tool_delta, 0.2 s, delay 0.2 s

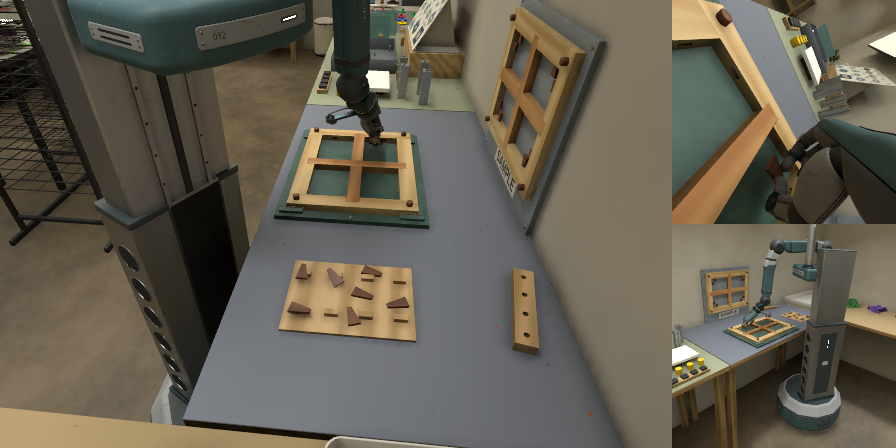R 128 528 1049, 39 92 -7, 17 0 99, 3, tips 18 34 106, 19 58 108, 6 44 65. Base. Camera 1366, 1 62 79, 100 -1 0

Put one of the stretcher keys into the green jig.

R487511502499497498497t500502499i501497499m500500502 B500500500
